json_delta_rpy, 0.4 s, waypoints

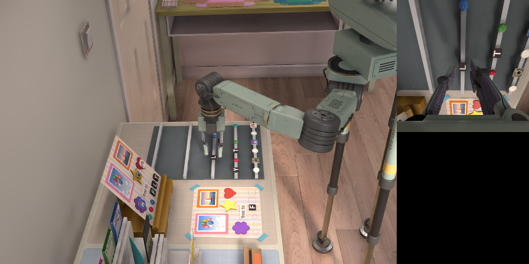R 666 -59 50, 0 0 -100, -93 36 0, 32. Base. Camera 1050 1100 1031, -22 -77 -60, -95 32 -6

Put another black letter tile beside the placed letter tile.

{"arm": {"position": {"x": 0.0, "y": 0.0, "z": -16.0}, "rotation": {"roll": 0.0, "pitch": 0.0, "yaw": -0.8}}, "base": {"forward": 0.0, "left": -0.2, "turn_left": 0.0}}
